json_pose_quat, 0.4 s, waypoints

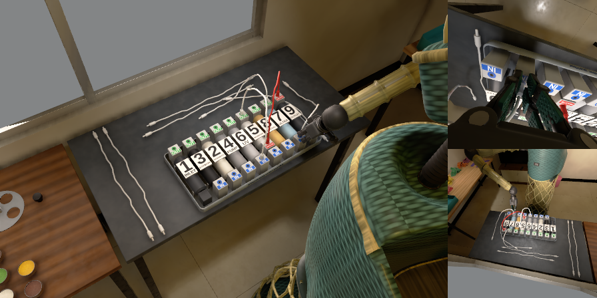R 594 -71 112, 40 15 -91, -36 93 0, 13. Base. Camera -213 464 1295, 56 -14 -82, -22 -98 2
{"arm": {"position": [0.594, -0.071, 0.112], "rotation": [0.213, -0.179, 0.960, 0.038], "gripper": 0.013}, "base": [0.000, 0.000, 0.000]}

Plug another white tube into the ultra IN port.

{"arm": {"position": [0.593, -0.073, 0.092], "rotation": [0.192, -0.180, 0.964, 0.034], "gripper": 0.000}}
